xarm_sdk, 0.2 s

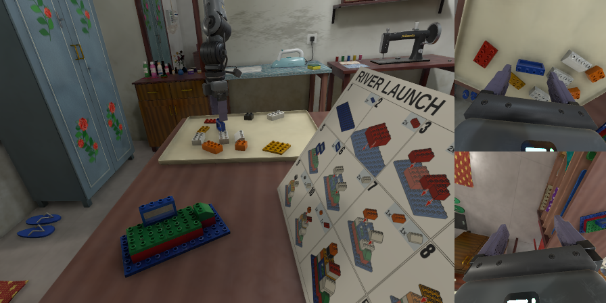R 280 -146 212, 0 0 -100, 0 100 0, 94. L -22 427 70, 0 0 -100, 100 0 0, 75. Base. Camera 809 172 351, -85 28 -45, 35 93 -9
right.set_servo_cartesian([280.3, -146.0, 211.6, -180.0, 0.0, 180.0])
right.set_gripper_position(850)
left.set_servo_cartesian([-22.5, 426.6, 69.7, -179.7, 0.2, 90.1])
left.set_gripper_position(683)
base.move(0.0, 0.0, 0.0)

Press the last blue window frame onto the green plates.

right.set_servo_cartesian([280.5, -145.8, 211.5, -180.0, 0.0, 180.0])
left.set_servo_cartesian([-22.5, 426.5, 69.8, -179.7, 0.2, 90.2])
base.move(0.1, 0.0, 0.0)
